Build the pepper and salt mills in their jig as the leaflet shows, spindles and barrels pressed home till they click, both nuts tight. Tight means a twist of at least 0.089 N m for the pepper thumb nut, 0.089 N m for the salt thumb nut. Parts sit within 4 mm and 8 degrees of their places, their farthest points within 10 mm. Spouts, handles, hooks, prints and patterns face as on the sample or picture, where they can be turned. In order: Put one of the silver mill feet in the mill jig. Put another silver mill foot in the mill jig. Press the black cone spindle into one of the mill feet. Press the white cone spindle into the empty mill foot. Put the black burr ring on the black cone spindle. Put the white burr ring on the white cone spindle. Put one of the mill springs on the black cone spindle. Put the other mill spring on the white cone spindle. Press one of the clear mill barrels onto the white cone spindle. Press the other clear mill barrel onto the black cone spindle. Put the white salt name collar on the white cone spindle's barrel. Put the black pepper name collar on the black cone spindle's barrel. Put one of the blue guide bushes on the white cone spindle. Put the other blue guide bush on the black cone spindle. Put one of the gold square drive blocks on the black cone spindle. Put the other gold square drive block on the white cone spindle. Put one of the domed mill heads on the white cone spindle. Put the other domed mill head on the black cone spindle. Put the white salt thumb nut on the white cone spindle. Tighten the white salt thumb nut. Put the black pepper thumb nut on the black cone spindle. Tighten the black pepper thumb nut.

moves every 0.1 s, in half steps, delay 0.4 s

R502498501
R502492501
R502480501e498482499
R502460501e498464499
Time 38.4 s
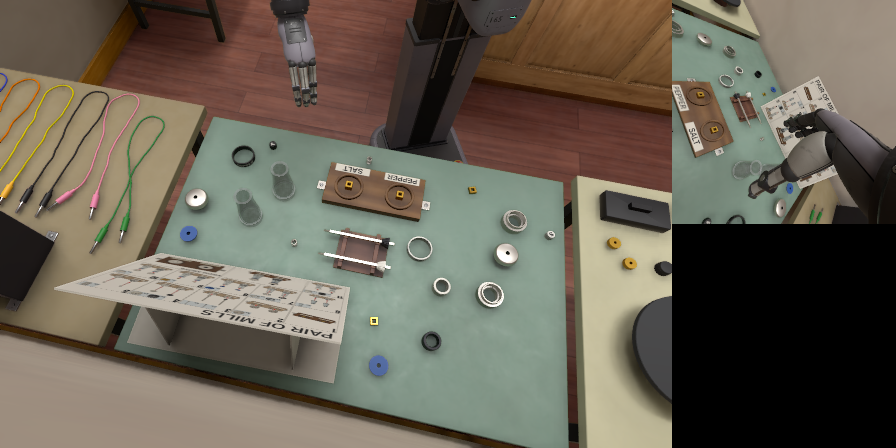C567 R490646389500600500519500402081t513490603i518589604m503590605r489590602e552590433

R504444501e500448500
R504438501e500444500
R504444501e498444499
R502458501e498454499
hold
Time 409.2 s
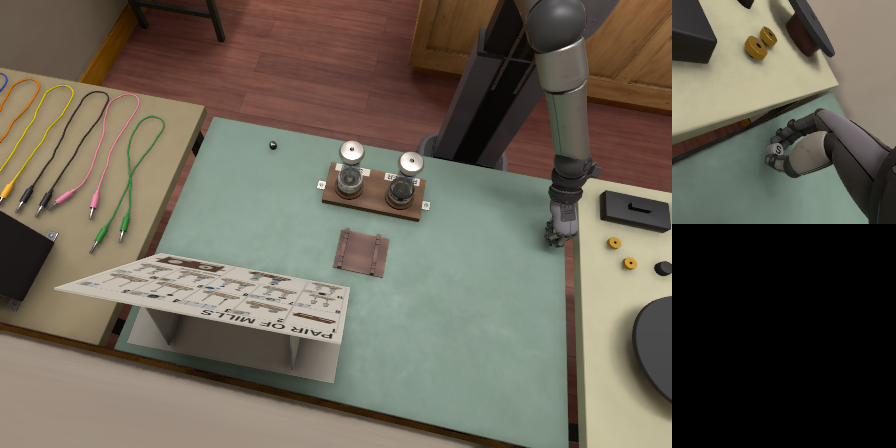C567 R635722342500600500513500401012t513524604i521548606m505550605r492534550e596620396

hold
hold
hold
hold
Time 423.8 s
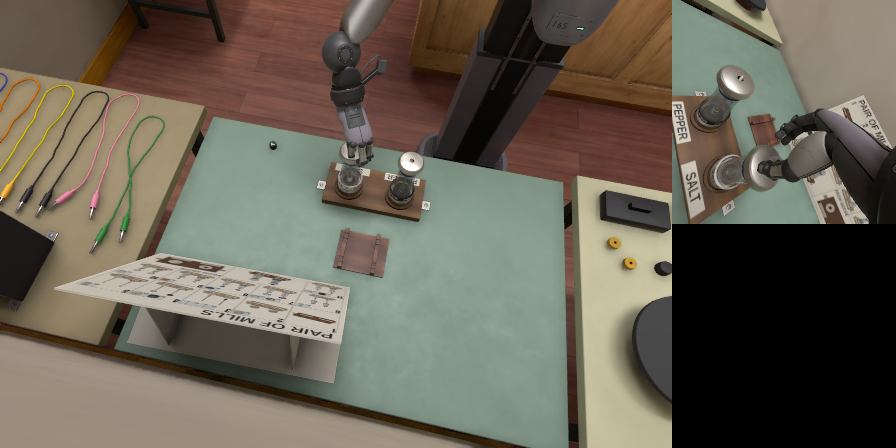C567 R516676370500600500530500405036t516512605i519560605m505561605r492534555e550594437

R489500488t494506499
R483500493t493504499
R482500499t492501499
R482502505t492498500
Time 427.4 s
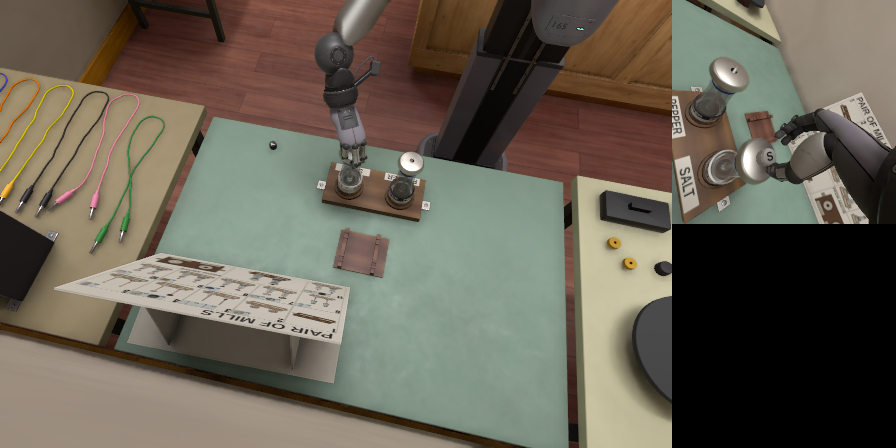C567 R513677369500600500530500405033t506515604i519560605m505561605r492534555e549596437

R509498498t503507500
Rt501507500
Rt500506500
Rt498506499
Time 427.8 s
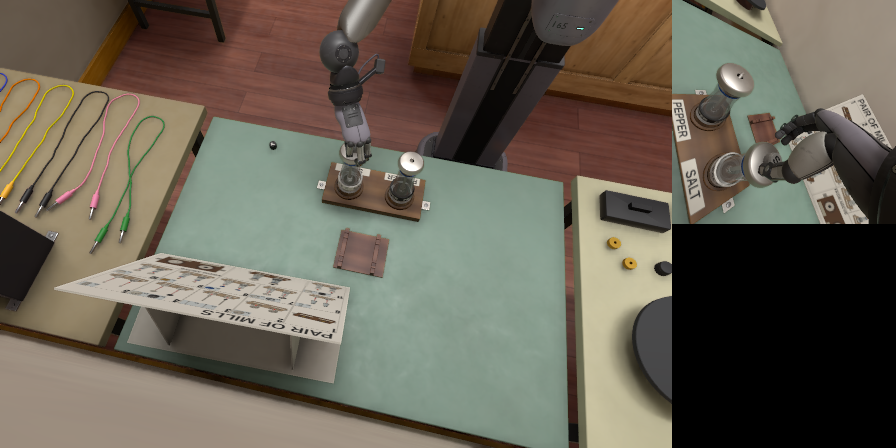C567 R515676370500600500530500405037t514511605i519560605m505561605r492534555e549595438

Rt498506499
R510498503t497506499
R520498510t496506499
R522498517t496506499e509482511
R515498519t497505499
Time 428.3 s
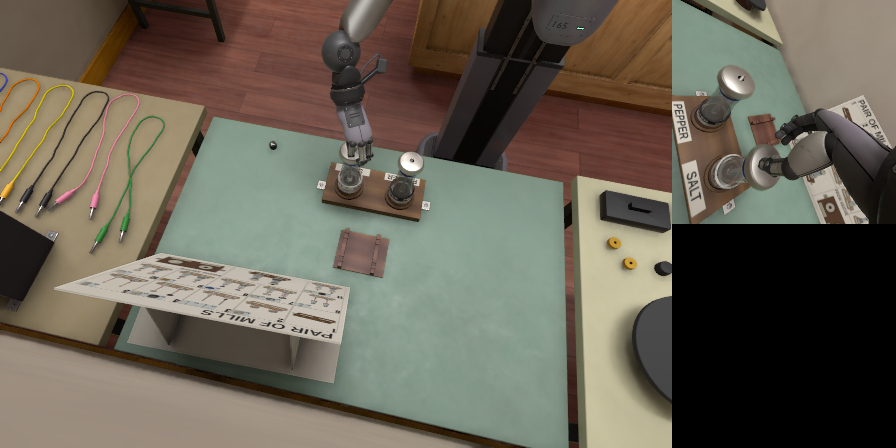C567 R516676370500600500530500405032t517515605i519560605m505561605r492534555e549595438

R501498519t499499500
R487500517t500497500
R476500511
R470500501
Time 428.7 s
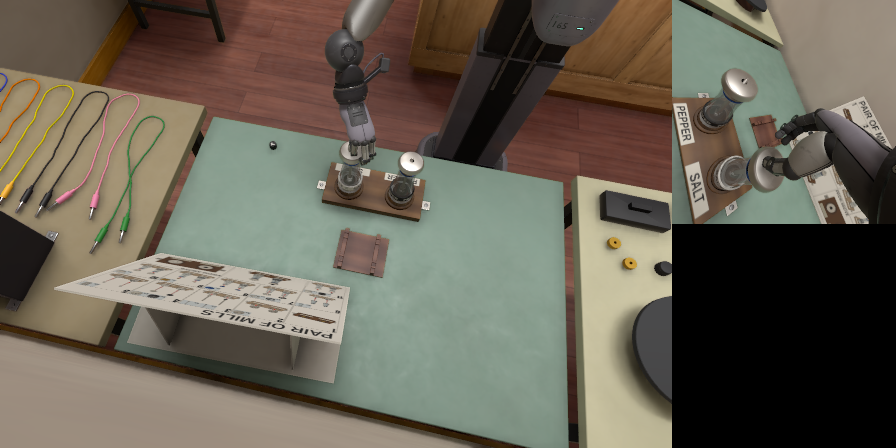C567 R518676371500600500530500405028t513520604i519560605m505561605r492534555e550593439

R476500497
hold
hold
hold
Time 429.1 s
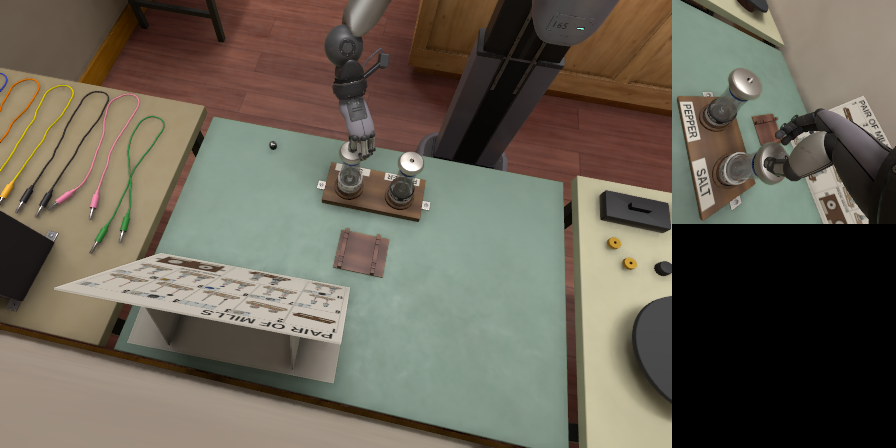C567 R516676374500600500530500405029t512519604i519560605m505561605r492534555e550593441

hold
R500496500t500504500i500495500m500495500
hold
Ri500495500
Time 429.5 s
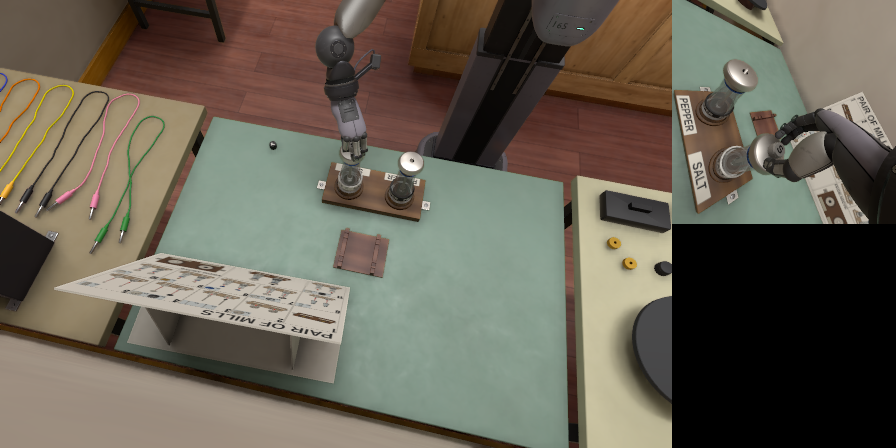C567 R513677374500600500530500405029t512519604i519560605m505561605r492534555e549595440

R500498500t500503500i500495500m500495500
Rt500503500i500495500m500495500
Rt500503500i500495500m500495500
Rt500503500i500495500m500495500
Rt500499500i500500499m500495500
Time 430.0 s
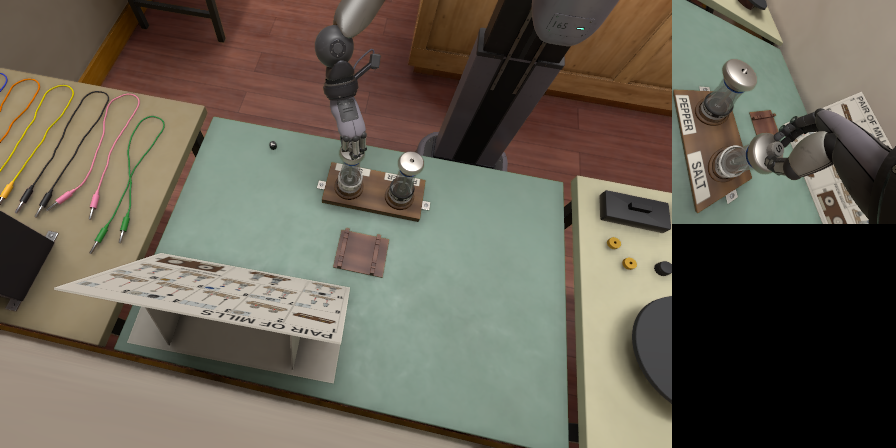C567 R513676374500600500530500405021t512522604i519556605m505556605r492534555e549595440

Rt501506499i500496499m500497499
Rt502520493i498490496m500492495r500500498
Rt503526490i498487495m499490494
Rr500500497
Ri498487495m499489495
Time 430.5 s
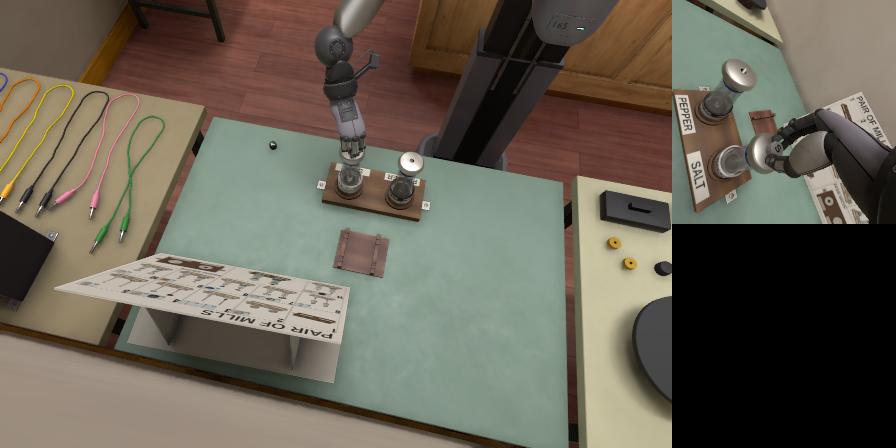C567 R513676373500600500530500405015t512523604i520551605m505550606r492534555e548595439

Rr500500498
Rr500500498
hold
R504498501500502500500i497487495r500500498
R504498501500514500500
